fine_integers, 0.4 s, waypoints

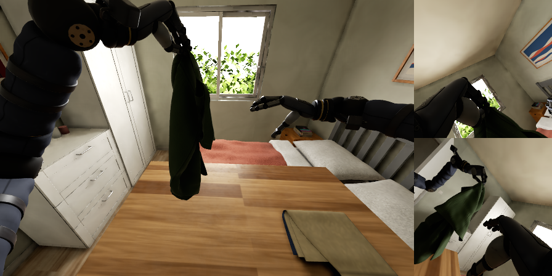R 584 -166 492, 23 68 -70, 23 66 72, 96, tips 15 -12 123, 21 106 124, 4 106 125, -13 107 122, -28 104 102. L 558 78 702, 69 -48 -54, -44 31 -84, 0, tips 14 -35 123, 21 -46 124, 4 -46 125, -12 -47 122, -27 -48 110. Base. Head 3 29. Camera 141 5 667, 88 4 -48, 5 -100 0
58444,-16603,49200,4561,27439,11620,9600,1495,-1204,12306,2111,10567,12423,395,10635,12532,-1254,10671,12162,-2815,10437,10222,55838,7812,70222,-11239,21436,-11748,0,1423,-3508,12262,2113,-4599,12419,378,-4649,12547,-1233,-4730,12203,-2720,-4850,10965,0,0,0,511,4998

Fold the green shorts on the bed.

58092,-16318,49464,5566,27498,12024,9405,1495,-804,12406,2111,10267,12523,395,10535,12532,-1254,10071,12162,-2815,10037,10422,56098,8081,69858,-11644,21216,-11568,0,2002,-6806,10545,1835,-2624,11342,508,-3595,11915,-1236,-4734,12206,-2710,-4842,10963,-1,0,1,512,5005
